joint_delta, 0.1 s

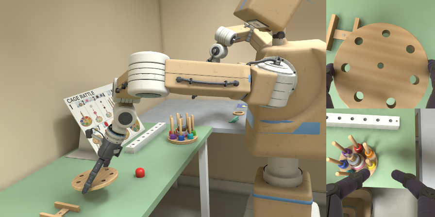R joints 138 56 -117 135 -74 -4 -105, 408 -326 202, 50 1 -86, 1 -100 0, 33, tips 0 -25 146, 0 25 146. L joints 107 39 -118 96 -60 -18 -113, 536 334 76, 48 11 -87, 21 -98 -1, 126, tips 0 78 143, 0 -77 144. Torso joints 448. Base. Camera -13 1017 495, 39 -89 -24, -92 -39 -7

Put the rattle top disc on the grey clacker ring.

R501500501500499501500501t500500500i500499500 L528478503589491513517497t500480506i500533507 T499 B500500500
